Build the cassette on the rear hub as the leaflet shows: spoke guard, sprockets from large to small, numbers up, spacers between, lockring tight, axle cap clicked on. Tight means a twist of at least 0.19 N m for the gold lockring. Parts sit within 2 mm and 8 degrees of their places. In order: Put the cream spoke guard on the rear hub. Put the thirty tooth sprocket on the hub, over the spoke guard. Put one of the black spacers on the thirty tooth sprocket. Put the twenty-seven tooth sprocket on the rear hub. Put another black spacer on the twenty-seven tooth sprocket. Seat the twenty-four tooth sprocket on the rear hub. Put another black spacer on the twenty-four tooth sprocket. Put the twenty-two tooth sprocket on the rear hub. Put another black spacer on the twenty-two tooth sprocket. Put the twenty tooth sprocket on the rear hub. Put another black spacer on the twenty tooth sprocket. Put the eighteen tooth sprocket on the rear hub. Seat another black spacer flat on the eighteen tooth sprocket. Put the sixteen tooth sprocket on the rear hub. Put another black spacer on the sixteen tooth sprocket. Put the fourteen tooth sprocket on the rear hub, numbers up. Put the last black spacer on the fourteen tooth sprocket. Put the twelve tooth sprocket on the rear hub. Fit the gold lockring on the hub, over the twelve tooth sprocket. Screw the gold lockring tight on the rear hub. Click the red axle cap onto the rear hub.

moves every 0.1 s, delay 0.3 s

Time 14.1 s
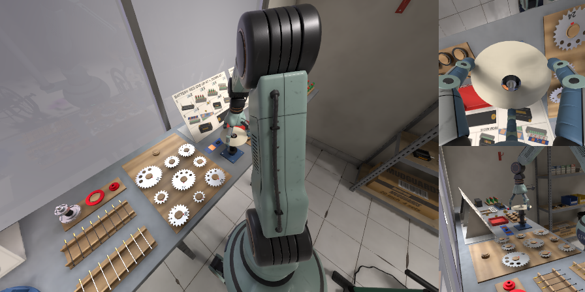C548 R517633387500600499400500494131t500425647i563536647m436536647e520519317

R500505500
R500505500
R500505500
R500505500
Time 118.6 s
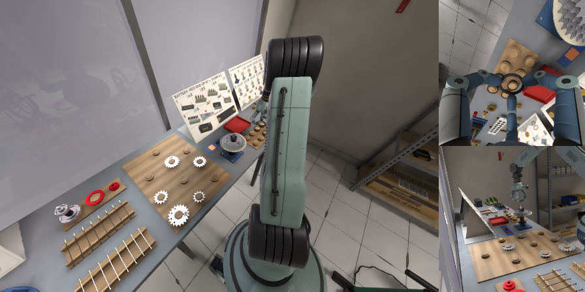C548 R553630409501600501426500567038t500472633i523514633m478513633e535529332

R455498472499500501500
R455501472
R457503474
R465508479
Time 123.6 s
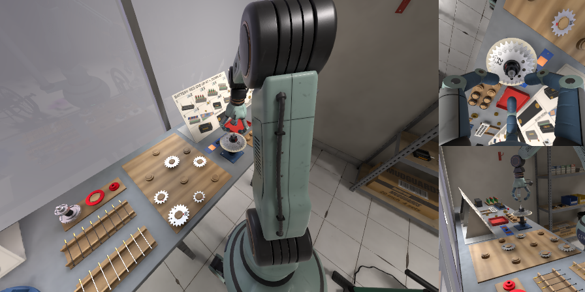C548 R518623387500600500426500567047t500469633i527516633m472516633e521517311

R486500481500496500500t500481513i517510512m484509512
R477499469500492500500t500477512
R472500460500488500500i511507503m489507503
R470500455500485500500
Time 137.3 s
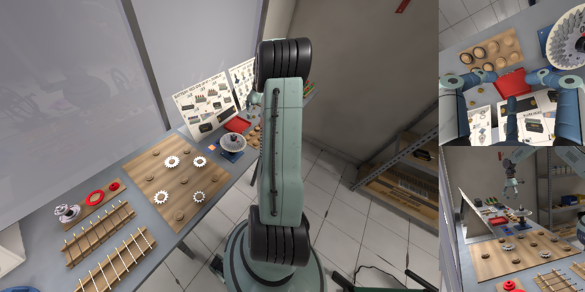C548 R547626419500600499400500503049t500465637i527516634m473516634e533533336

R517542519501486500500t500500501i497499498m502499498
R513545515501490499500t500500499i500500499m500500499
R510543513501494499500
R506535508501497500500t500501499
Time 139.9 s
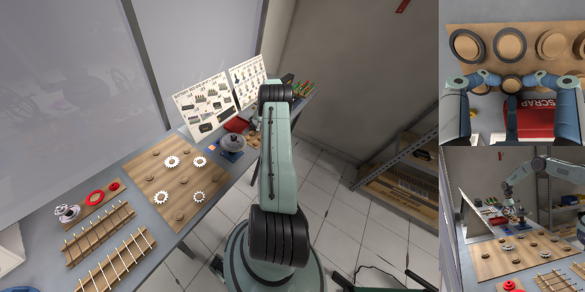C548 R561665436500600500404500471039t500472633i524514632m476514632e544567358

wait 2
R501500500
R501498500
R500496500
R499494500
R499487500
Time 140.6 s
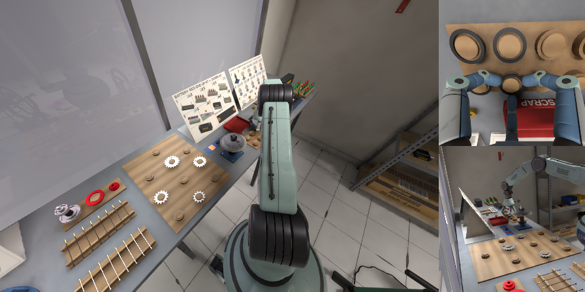C548 R561665436500600500404500471038t500473633i523513632m477513632e544566358

R499478499
R496466495
R492457490
R488453487
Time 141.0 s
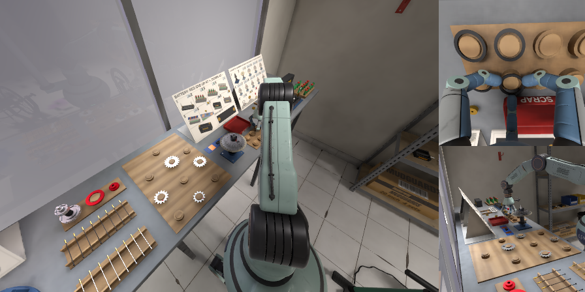C548 R561662436500600500404500471038t500473633i523513633m477513632e544565357

R485453484
R481458479
R477464474499500501500
R472473469
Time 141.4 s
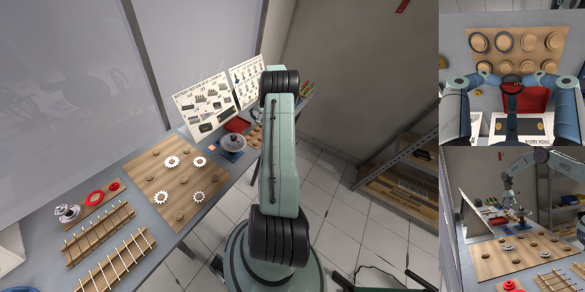C548 R558645432500600501404501471038t500473633i523513633m477513632e541552351

R469481465
R467488463
R466494462
R466498462
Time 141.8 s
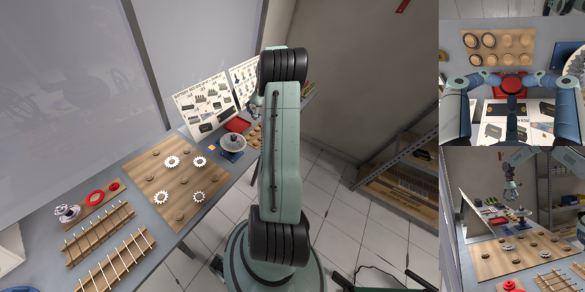C548 R548629421500600501404500471038t500473633i523513633m477513632e534537340

R465500461
R466501461
R468503464
R474509472
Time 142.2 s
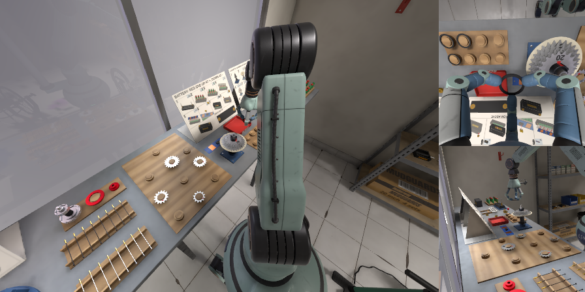C548 R533626405500600501404500471038t500473633i523513633m477513632e527525326

R482515480
R491518490
R497518497i497499498m502499499
R500512500
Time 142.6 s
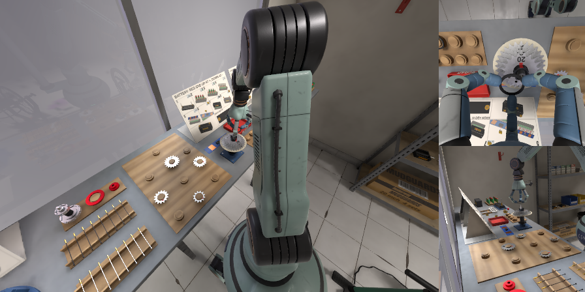C548 R520628390500600501404500471038t500473633i523513633m477514632e521519316

hold
hold
R500500500
hold
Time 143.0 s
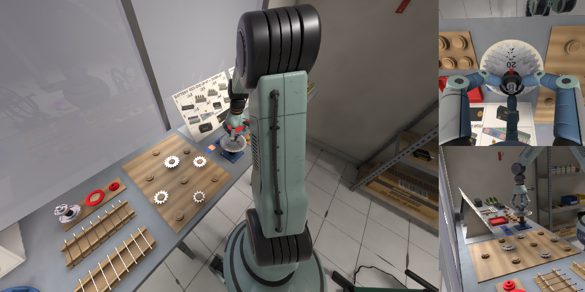C548 R518635387500600500404500471038t500473633i523513632m477514632e520520317

hold
R500501500
R500503500
R500505500
R500506500
R500506500
R500506500
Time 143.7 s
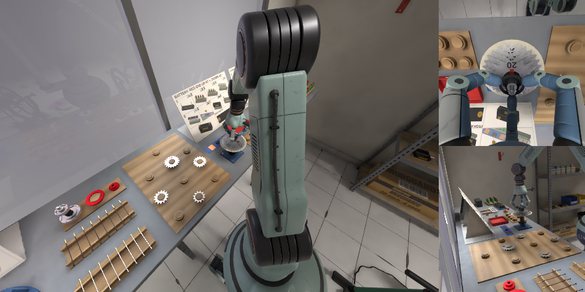C548 R518635387500600500404500471038t500473633i523514632m477514632e520520317

R500506500
R500505500
R500505500
hold
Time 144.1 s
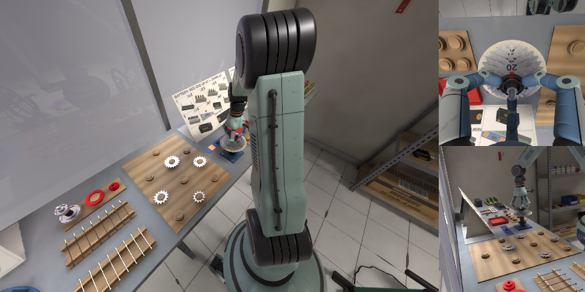C548 R518638387500600500404500471038t500473633i523514632m477514632e520521319

hold
hold
Rt500501499i499499499m501499499
Rt500499500i499500500m501500500
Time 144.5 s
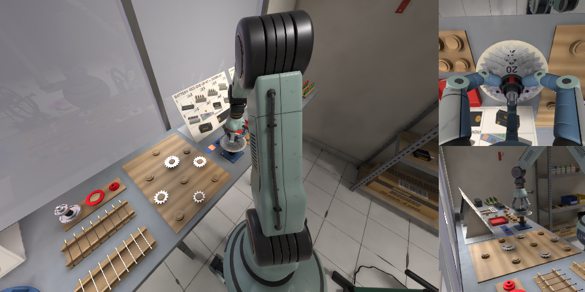C548 R518640387500600500404500471038t500473633i523514632m477514632e520521320

Rt500498500i502501500m498501500
Rt500496500i504502500m496502500
Rt500496500
hold
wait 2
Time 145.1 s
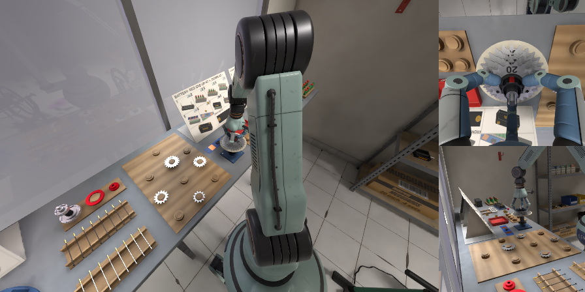C548 R518640387500600500404500471041t500471633i524514632m476514632e520521320

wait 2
R500498500
R500492500
R500481500
R500469500
R500465500
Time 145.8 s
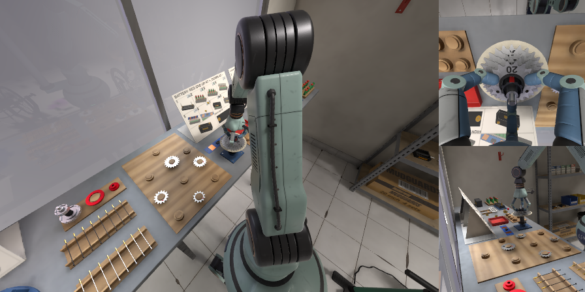C548 R518639387500600500404500471047t500468633i527516632m473516632e520521319

R500471500
R500482500
hold
R500499500
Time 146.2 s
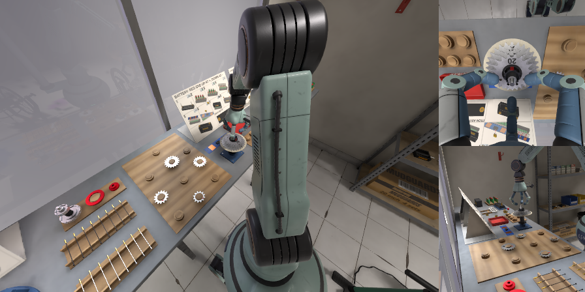C548 R518628387500600500404500471047t500468633i527516632m473516632e521518314

hold
hold
Rt500498502i502501502m498501502
Rt500489509i511507510m489507510
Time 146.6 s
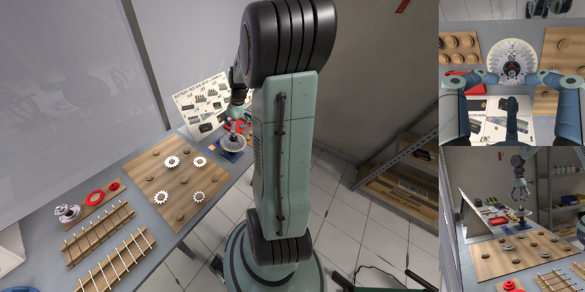C548 R518623387500600500404500471047t500468633i527516632m473516632e521517311

Rt500470515i527516515m473516515
Rt500459512i536521512m464521512
Rt500462505i532518505m468518505
Rt500477499
Ri509505499m491505499
Rt500497499
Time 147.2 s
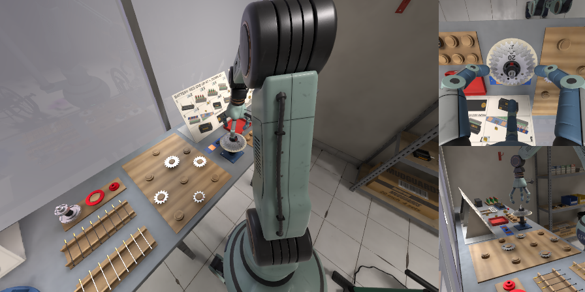C548 R518623387500600500404500471116t500434648i557533648m443533648e521517312

hold
R494500499t500512500i490494500m510494500
R485500497t500513500
R473500494500501500500t500512499i491495499m509495499
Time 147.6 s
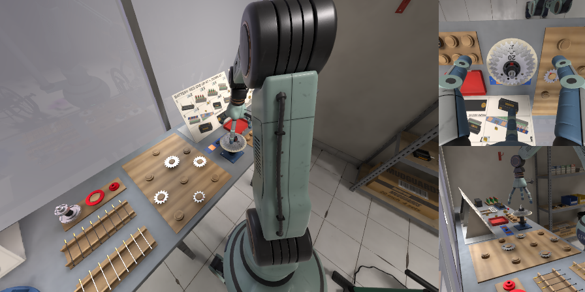C548 R518623387500600500404500471142t500418646i571541647m429541647e521517312

R461500491t500507499i492495499m508495499
R453500490500502500500t500505500i491495500m509495500
R450500489500503500500t500505500i490494500m510494500
R449500489500503501500t500506500i489494500m510494500
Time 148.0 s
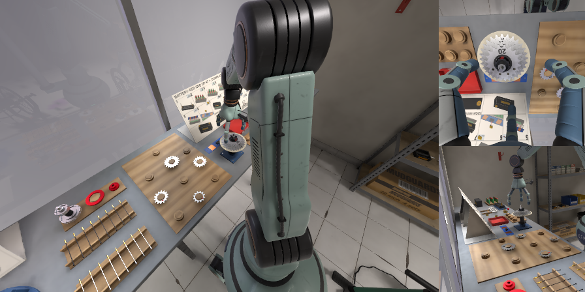C548 R509623385500600500404500472122t500432646i560535647m440535647e519516311

R450500489500503501500t500507500i491495500m509495500
R450502490499503501500t500507500i496498500m504498500
R450504490499503501500t500508500i497499500m503498500
R451508490500503501500t500498500i497498500m503499500
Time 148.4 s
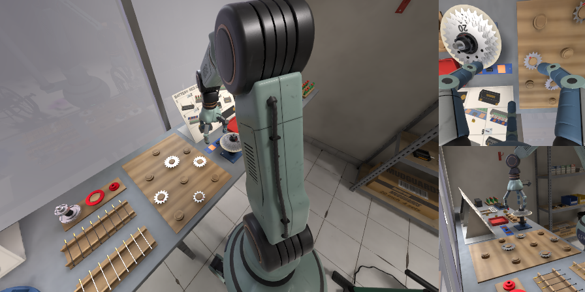C548 R487623380500600500403500476099t500439646i548528647m452528647e513517309

R451513489500503501500t500500501i493496500m507496500
R454518490500503501500t500503500i500499500m501500500
R456524491500502501500
R461531492500502501500t500505500i503502500
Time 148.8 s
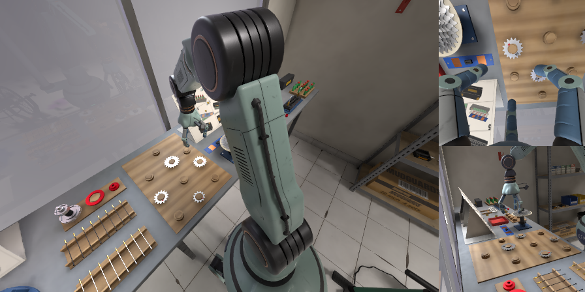C548 R466626376500600500402500481089t500444646i544525647m456526647e505520310

R465536493500503501500t500502500m498501500
R469540493
R472540494500501501500
R479537496
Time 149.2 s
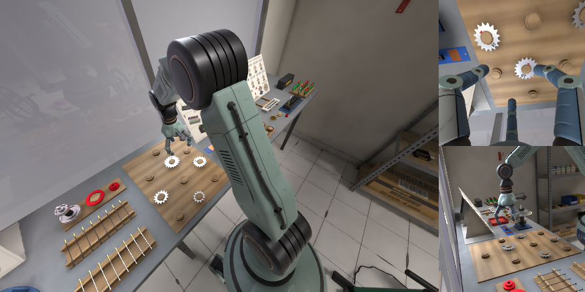C548 R447637371500600500401500484085t500448647i544525647m457525647e495526314

R489528498
R496518499
R499507500
hold
